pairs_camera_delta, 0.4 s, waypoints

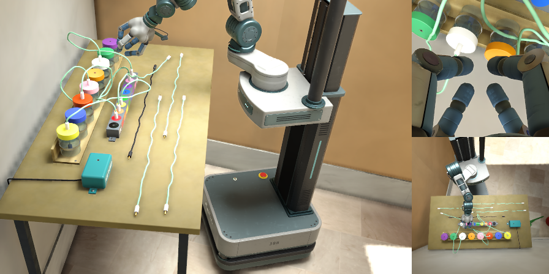R -321 -353 1796, -67 48 56, -45 35 -83, 30, tips 0 -25 157, 25 0 157, 0 25 157, -25 0 158. Base. Camera 1049, 6 -79 -61

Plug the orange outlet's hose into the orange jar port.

position x=+82 y=-20 z=+65 rotation rx=+23.2 ry=+2.1 rz=-19.4 grip=-1 thumb thumb_x=+0 thumb_y=+0 thumb_z=+0 index index_x=+0 index_y=+0 index_z=+0 middle middle_x=+0 middle_y=+0 middle_z=+0 ring ring_x=+0 ring_y=+0 ring_z=+0 | base forward=+0 left=+0 turn_left=+0.0
